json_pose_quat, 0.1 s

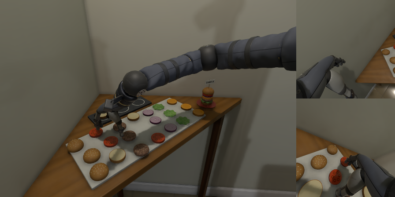R 618 -114 60, 1 0 -100, 100 -6 1, 84, tips 15 -3 124, 24 96 125, 6 96 125, -10 40 66, -22 39 59. L 586 228 325, 0 0 -100, -100 0 0, 96, tips 15 12 123, 21 -106 124, 4 -106 125, -13 -107 122, -28 -104 102. Camera 292 272 443, 36 -80 -47, -91 -40 -1
{"right": {"position": [0.618, -0.114, 0.060], "rotation": [0.004, 0.727, 0.686, 0.005], "gripper": 0.084, "thumb": [0.015, -0.003, 0.124], "index": [0.024, 0.096, 0.125], "middle": [0.006, 0.096, 0.125], "ring": [-0.010, 0.040, 0.066], "little": [-0.022, 0.039, 0.059]}, "left": {"position": [0.586, 0.228, 0.325], "rotation": [0.000, 0.707, -0.707, 0.000], "gripper": 0.096, "thumb": [0.015, 0.012, 0.123], "index": [0.021, -0.106, 0.124], "middle": [0.004, -0.106, 0.125], "ring": [-0.013, -0.107, 0.122], "little": [-0.028, -0.104, 0.102]}}

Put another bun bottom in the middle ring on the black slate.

{"right": {"position": [0.584, -0.082, 0.061], "rotation": [0.001, 0.733, 0.680, 0.002], "index": [0.024, 0.097, 0.125], "little": [-0.021, 0.039, 0.059]}, "left": {"position": [0.586, 0.229, 0.325]}}
